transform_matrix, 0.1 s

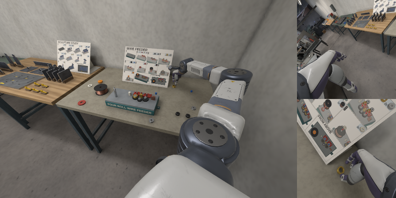R 371 -827 45, 0 0 -100, 68 -73 0, 23, tips 15 20 124, 15 74 126, 6 43 74, -10 40 66, -21 40 59. L 515 367 574, 0 0 -100, -100 0 0, 96, tips 15 12 123, 21 -106 124, 4 -106 125, -13 -107 122, -28 -104 102. Base. Head -55 40. Camera 99 -69 506, 45 -63 -64, -81 -58 0
right matrix: 0.729 0.684 0.003 0.371 0.684 -0.729 -0.001 -0.827 0.002 0.003 -1.000 0.045; gripper: 0.023; thumb: 0.015 0.020 0.124; index: 0.015 0.074 0.126; middle: 0.006 0.043 0.074; ring: -0.010 0.040 0.066; little: -0.021 0.040 0.059
left matrix: 0.001 -1.000 0.000 0.515 -1.000 -0.001 -0.001 0.367 0.001 0.000 -1.000 0.574; gripper: 0.096; thumb: 0.015 0.012 0.123; index: 0.021 -0.106 0.124; middle: 0.004 -0.106 0.125; ring: -0.013 -0.107 0.122; little: -0.028 -0.104 0.102
base: 0.000 0.000 0.000
head: -0.951 0.691

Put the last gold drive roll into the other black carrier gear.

right matrix: 0.730 0.684 0.005 0.371 0.684 -0.730 -0.001 -0.827 0.003 0.005 -1.000 0.023; gripper: 0.024; index: 0.015 0.074 0.125
left matrix: 0.001 -1.000 0.000 0.515 -1.000 -0.001 0.000 0.366 0.000 0.000 -1.000 0.574
head: -0.950 0.690
